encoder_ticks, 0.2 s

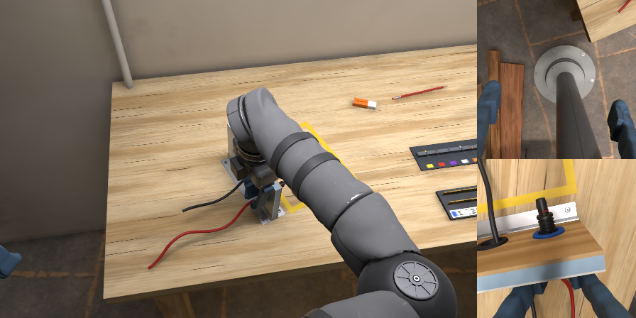R joints 91 65 -98 95 -123 100 -116, 528 -435 924, 2 -3 -100, -91 -42 0, 11. L joints 116 15 -86 114 -98 109 -142, 339 -26 1138, 0 0 -100, -44 -90 0, 124. Camera 96 -380 1638, 60 -3 -80, -4 -100 0
3083,2792,933,3127,647,3184,728,11,3363,2221,1072,3340,931,3290,429,124

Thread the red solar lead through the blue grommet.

3083,2792,933,3127,647,3185,728,32,3363,2222,1072,3340,931,3290,429,124
